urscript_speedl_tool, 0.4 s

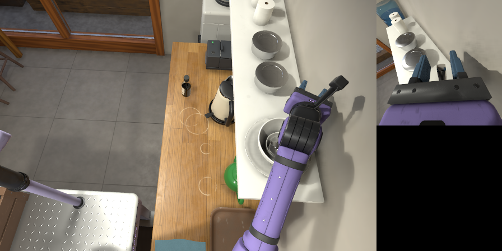R 348 522 360, 49 30 82, 86 -1 -51, 44. Camera 1116, 2 90 44, 100 -2 0

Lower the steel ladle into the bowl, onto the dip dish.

speedl(in_tool([0.065, -0.015, -0.067, 0.00, 0.00, 0.00]), a=5)
rq_move(135)
